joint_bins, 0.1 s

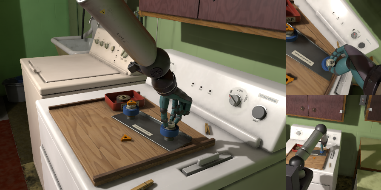R joints 18 63 18 75 15 11 -47, 709 -9 81, 0 1 -100, 95 33 0, 25, tips 15 25 124, 24 65 126, 7 65 125, -10 41 61, -21 40 55. Torso joints 891. Base. Camera 276 -601 445, 45 81 -36, 88 -47 4

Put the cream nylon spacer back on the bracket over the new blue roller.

128 128 128 128 128 128 128 62 128 126 128 128 129 128 128 130 129 128 128 128 128 128 128 128 128 128 128
